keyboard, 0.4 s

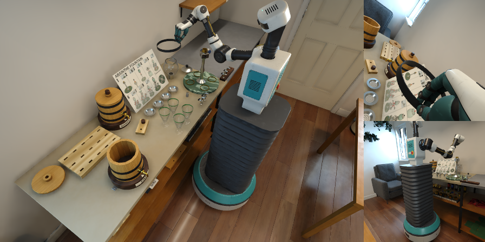R 0 664 1347, -28 94 -20, -76 -35 -54, 0, tips 16 43 122, 24 53 125, 6 53 126, -10 43 56, -22 42 51. Base. Camera 1857, 2 74 68, 100 -3 0

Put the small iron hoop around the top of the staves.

> a5 f2 s4 q2
